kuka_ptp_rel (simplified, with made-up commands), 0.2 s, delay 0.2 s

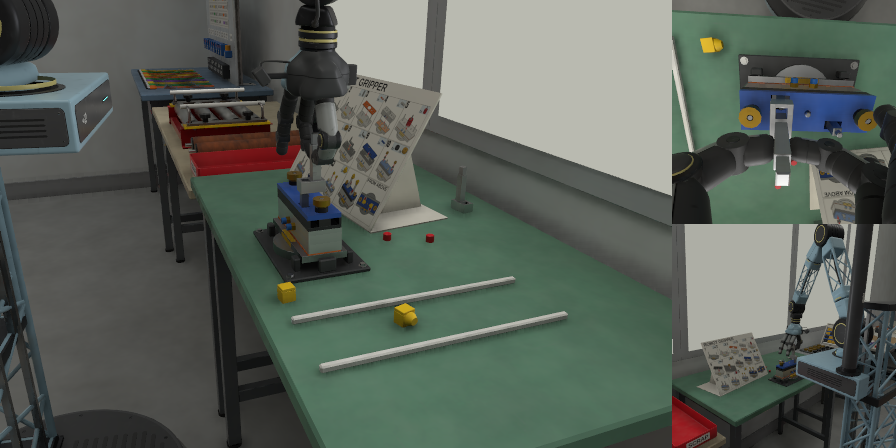R joints 14 22 -1 128 5 31 -117, 534 -114 183, -2 5 -100, -14 99 5, 8, tips 0 -19 157, 30 95 176, 0 13 159, -30 94 176. Torso joints 604. Base. Camera 371 -1009 423, 20 91 -36, 98 -21 1

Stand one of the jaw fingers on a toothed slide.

PTP_REL {A1 0.07, A2 0.49, A3 0.08, A4 0.04, A5 0.03, A6 -0.54, A7 -0.04}
GRIP(0.0)
